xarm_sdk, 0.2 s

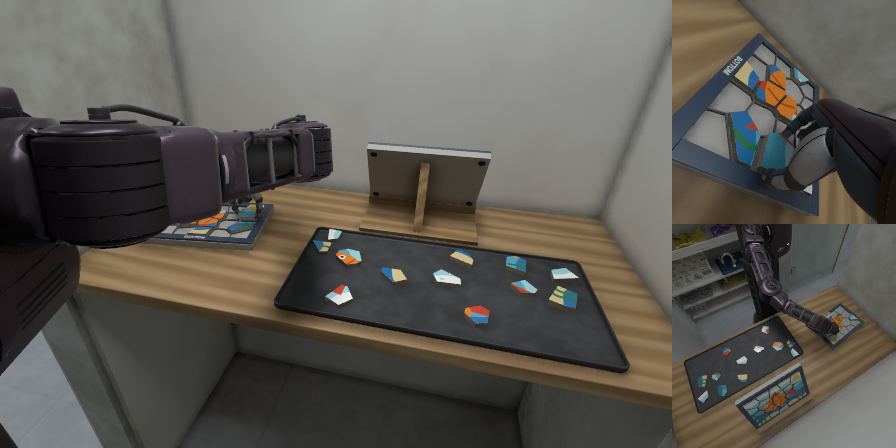R 602 -146 863, 2 1 -100, 30 95 1, 27, tips 13 13 105, 13 68 105, 6 37 53, -9 35 47, -18 35 43. Base. Camera -230 -351 1307, 87 -1 -50, -1 -100 0
arm.set_servo_cartesian([602.1, -145.8, 862.9, 179.3, 0.7, 162.5])
arm.set_gripper_position(280)
arm.move_thumb(12.6, 13.5, 104.5)
arm.move_index(13.1, 67.9, 105.3)
arm.move_middle(5.6, 37.4, 53.0)
arm.move_ring(-8.9, 35.4, 46.9)
arm.move_little(-18.4, 34.9, 43.1)
base.move(0.0, 0.0, 0.0)

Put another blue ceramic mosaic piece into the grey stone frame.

arm.set_servo_cartesian([601.5, -145.5, 857.4, 179.4, 0.7, 162.5])
arm.set_gripper_position(118)
arm.move_thumb(13.6, 23.6, 103.3)
arm.move_index(13.5, 58.3, 104.3)
arm.move_middle(5.7, 37.4, 52.9)
arm.move_ring(-9.0, 35.6, 46.5)
arm.move_little(-17.9, 34.1, 43.8)
base.move(0.2, -0.1, 0.0)
